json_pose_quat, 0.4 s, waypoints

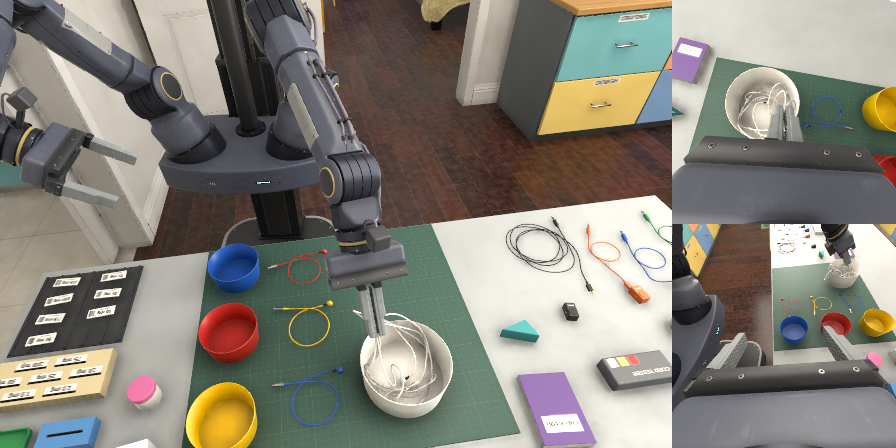R 491 -92 251, -10 82 -56, 99 12 1, 110. L 702 327 117, 60 14 -79, 23 -97 0, 3. Camera 1031 301 647, -72 -5 -69, -2 100 -5
{"right": {"position": [0.491, -0.092, 0.251], "rotation": [0.347, -0.583, -0.665, -0.313], "gripper": 0.110}, "left": {"position": [0.702, 0.327, 0.117], "rotation": [0.038, -0.940, -0.109, -0.322], "gripper": 0.003}}

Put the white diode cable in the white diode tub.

{"left": {"position": [0.758, 0.358, 0.069], "rotation": [0.049, -0.939, -0.149, -0.305], "gripper": 0.004}}
